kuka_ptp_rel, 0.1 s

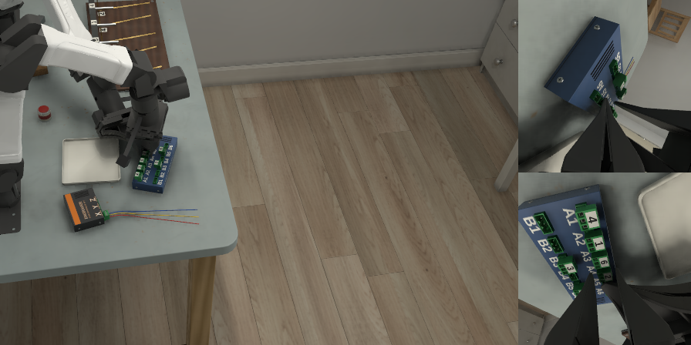R joints 9 11 109 54 77 -60, 376 -248 47, 8 25 -97, -94 34 1, 25. L joints 59 40 101 -22 80 -91, 387 -216 36, 30 -83 -47, 23 -42 88, 0. Camera 279 -1362 1248, 21 63 -75, 97 -22 9

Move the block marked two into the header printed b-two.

R: GRIP(4.5)
L: PTP_REL {A1 0.04, A2 0.00, A3 0.00, A4 0.01, A5 0.18, A6 0.00}
